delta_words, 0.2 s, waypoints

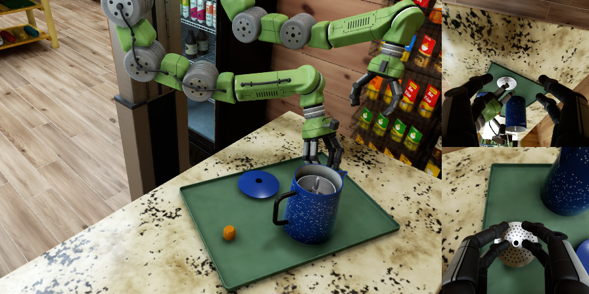R 314 671 830, 24 82 -52, -91 0 -42, 21, tips 18 -18 147, 18 18 147, -18 19 147, -18 -18 146. L 452 539 958, -21 94 -27, 79 0 -61, 77, tips 18 47 147, 18 -46 147, -18 -46 147, -18 46 147. Base. Camera 730, 1 59 81, 100 -2 0

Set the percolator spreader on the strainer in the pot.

R right 1 down 13 near 1 tipaway 0 close 1t500501500i500498500m500499500r500501500 L right 0 open 1t500500499i500499499m500499499r500501499 B500500500
